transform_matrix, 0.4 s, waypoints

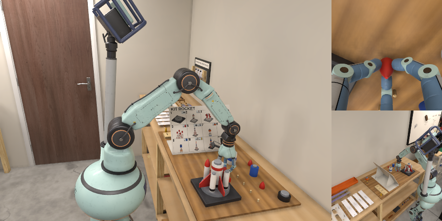R 532 -12 897, 0 0 -100, 100 4 0, 19, tips 0 -17 146, 15 9 146, -15 9 146. Base. Camera -32 -922 1595, 23 91 -34, 97 -23 2
matrix: -0.041 0.999 -0.001 0.532 0.999 0.041 0.002 -0.012 0.002 -0.001 -1.000 0.897; gripper: 0.019; thumb: 0.000 -0.017 0.146; index: 0.015 0.009 0.146; middle: -0.015 0.009 0.146
base: 0.000 0.000 0.000

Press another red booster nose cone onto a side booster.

matrix: -0.291 0.957 -0.002 0.482 0.957 0.291 0.005 -0.061 0.005 0.000 -1.000 1.027; gripper: 0.004; thumb: 0.000 -0.012 0.144; index: 0.008 0.005 0.143; middle: -0.009 0.005 0.143
